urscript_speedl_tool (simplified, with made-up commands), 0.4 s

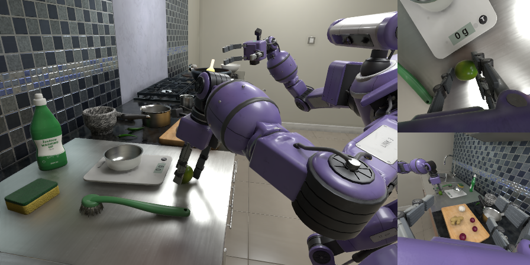R 160 86 1110, -69 17 -70, -71 3 70, 128. L -35 349 610, -28 95 10, 42 3 91, 49. Camera 382, 0 36 93, 100 -1 0

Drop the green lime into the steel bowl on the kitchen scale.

right: speedl(in_tool([0.000, 0.000, 0.000, 0.00, 0.00, 0.00]), a=5)
right: rq_move(0)
left: speedl(in_tool([0.031, -0.003, -0.099, 0.00, 0.00, 0.00]), a=5)
left: rq_move(161)
